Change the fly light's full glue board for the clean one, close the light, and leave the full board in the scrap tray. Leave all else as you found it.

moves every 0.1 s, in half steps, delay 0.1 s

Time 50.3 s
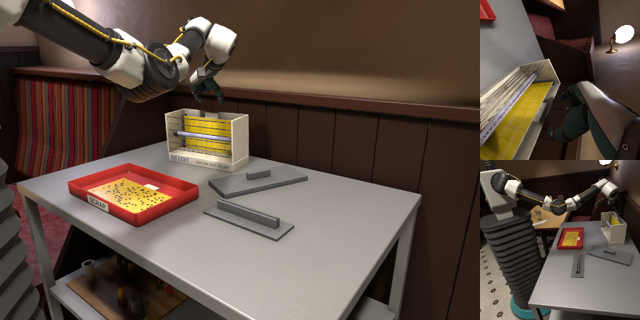C519 R475541522525584548413499549043t515507625i516588626m506543577r491540566l479539560e453511418

Rt500485498i507513498m501558538
Ri504508498m502548517
Rm502527502
hold
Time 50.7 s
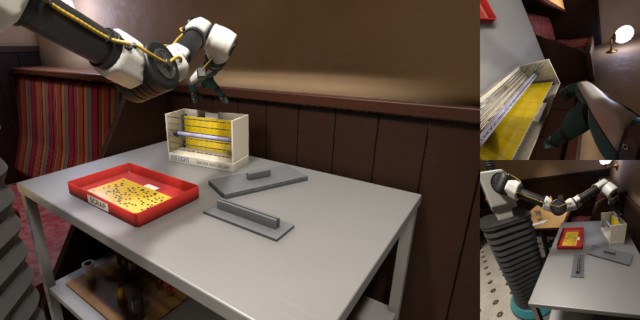C519 R475541522525584548413499549096t515489623i523604625m506597626r491540566l479539560e453511418

hold
hold
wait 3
R508496479498504502500t500504501i500497501m500497500
R523496460495508505500t500516501i500483501m500488500
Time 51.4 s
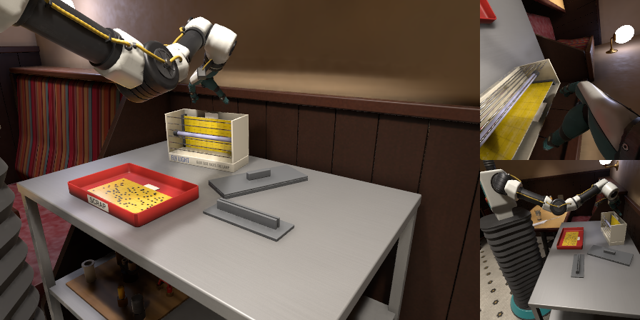C519 R475541522525584548413499549096t515488623i523606624m506606625r491540566l479539560e453511418

R542496433490512510500m500488500
R556496416485516513500t500513500i501487500m500488500
R565498403483518515500t500511500i501488500m500488500
R565498401485520515500t500514500i500487500m500488500
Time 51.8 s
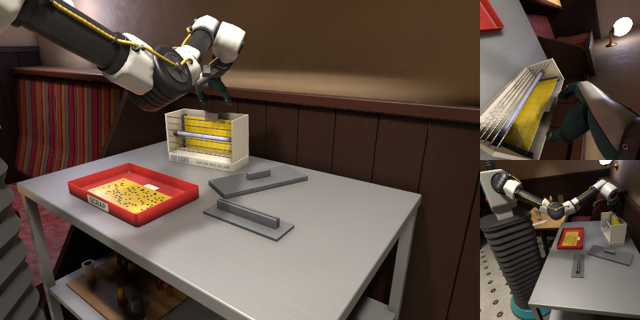C519 R483541511524588540417497555073t515504624i523589625m506594625r491540566l479539560e462514409

R565498401485520515500t500514500i500487500m500488500
R565498401483520515500t500512500i500488500m500488500
R565498401482520517500t500509500i500493500m500488500
R563502403482520517500t500507500i500495500m500489500
